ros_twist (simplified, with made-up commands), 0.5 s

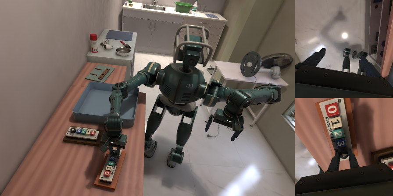R 623 -172 872, 0 0 -100, 23 -97 0, 26. L 418 270 1045, 0 0 -100, 0 -100 0, 110. Base. Camera 1054 89 1630, -75 -23 -62, -38 92 12

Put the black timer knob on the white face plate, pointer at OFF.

right_twist: {linear: {x: 0.000, y: 0.000, z: -0.003}, angular: {x: 0.00, y: 0.00, z: 0.00}}
right_gripper: {position: 0.041}
left_twist: {linear: {x: 0.000, y: 0.000, z: 0.000}, angular: {x: 0.00, y: 0.00, z: 0.00}}
left_gripper: {position: 0.110}
cmd_vel: {linear: {x: 0.000, y: 0.000}, angular: {z: 0.000}}
